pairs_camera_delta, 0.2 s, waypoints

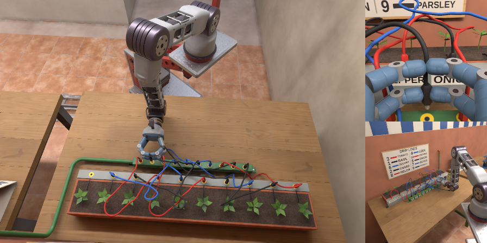R -132 152 879, -6 86 -50, -100 -6 2, 0, tips 18 -7 129, 18 7 131, -18 11 130, -18 -11 129. Base. Camera 939, 1 -49 -87

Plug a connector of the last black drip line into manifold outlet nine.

position x=+0 y=+1 z=+9 rotation rx=+0.5 ry=+0.2 rz=-0.1 thumb thumb_x=+1 thumb_y=+17 thumb_z=-13 index index_x=+0 index_y=-28 index_z=-24 middle middle_x=+0 middle_y=-26 middle_z=-21 ring ring_x=+0 ring_y=+27 ring_z=-20
